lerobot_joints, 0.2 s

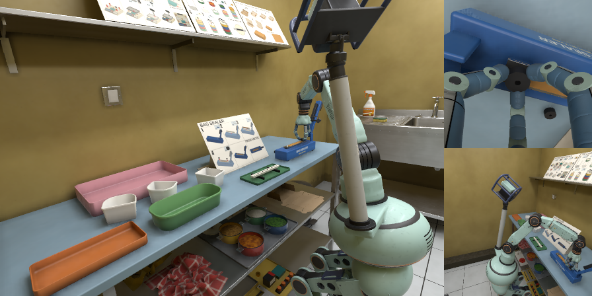R joints 45 21 83 9 68 -124, 377 -364 90, 0 0 -100, 25 97 0, 22, tips 0 -20 146, 17 9 146, -16 9 146. Torso joints 146. Base. Camera -306 971 435, 71 -66 -25, -69 -72 -7
{"j1.pos": 45.1, "j2.pos": 21.1, "j3.pos": 83.2, "j4.pos": 9.1, "j5.pos": 67.8, "j6.pos": -123.6, "grip.pos": 15, "thumb_x.pos": 0.0, "thumb_y.pos": -19.6, "thumb_z.pos": 146.1, "index_x.pos": 16.9, "index_y.pos": 9.0, "index_z.pos": 145.8, "middle_x.pos": -16.1, "middle_y.pos": 8.6, "middle_z.pos": 145.8, "t1.pos": 146.2, "forward.pos": 0.0, "left.pos": 0.0, "turn_left.pos": 0.0}

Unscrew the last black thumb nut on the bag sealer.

{"j1.pos": 45.2, "j2.pos": 21.2, "j3.pos": 83.0, "j4.pos": 9.1, "j5.pos": 68.0, "j6.pos": -149.1, "grip.pos": 5, "thumb_x.pos": 0.0, "thumb_y.pos": -12.0, "thumb_z.pos": 143.0, "index_x.pos": 7.9, "index_y.pos": 4.1, "index_z.pos": 140.8, "middle_x.pos": -6.5, "middle_y.pos": 3.9, "middle_z.pos": 141.1, "t1.pos": 146.2, "forward.pos": 0.1, "left.pos": 0.0, "turn_left.pos": 0.0}
